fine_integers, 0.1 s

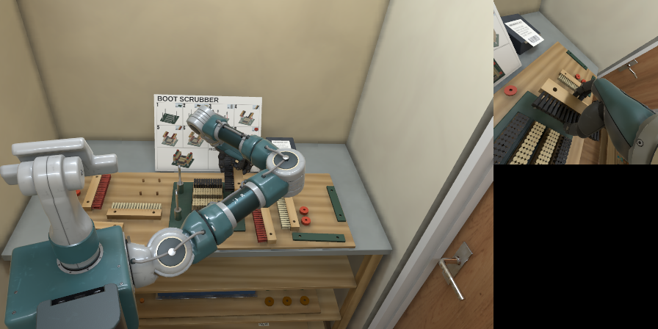R 432 -455 186, -3 2 -100, -29 -96 -1, 55, tips 16 11 124, 24 81 125, 6 81 125, -10 43 56, -22 41 51. Base. Camera -437 -106 996, 70 -32 -64, -36 -93 7
43240,-45539,18646,-30941,4552,580,5457,1559,1105,12439,2360,8064,12538,626,8060,12518,-1010,4273,5615,-2174,4131,5113,0,0,0

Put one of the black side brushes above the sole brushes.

43237,-45423,17761,-31033,4563,487,3974,1662,3309,12137,2270,6948,12429,596,6973,12250,-1059,4247,5665,-2127,4095,5188,-1,0,-2
